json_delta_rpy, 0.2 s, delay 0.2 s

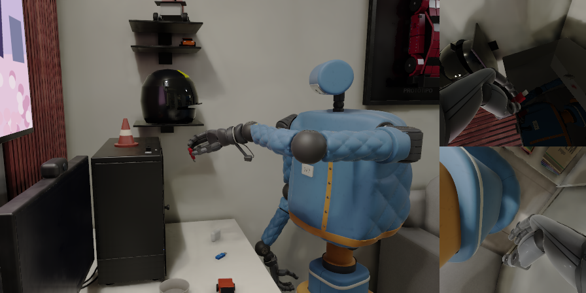R -12 -274 496, -84 41 -34, 31 -15 -94, 35, tips 17 21 124, 26 72 125, 6 72 124, -15 73 121. L 508 -236 1172, 92 -15 -37, 11 99 -11, 13, tips 17 -33 124, 25 -63 125, 6 -61 125, -13 -55 121. Camera 1023 883 1386, -48 -86 -16, -87 48 0

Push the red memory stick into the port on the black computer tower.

{"left": {"position": {"x": 35.8, "y": 3.8, "z": 27.7}, "rotation": {"roll": 0.6, "pitch": -6.7, "yaw": -2.7}, "grip": 0.00}}
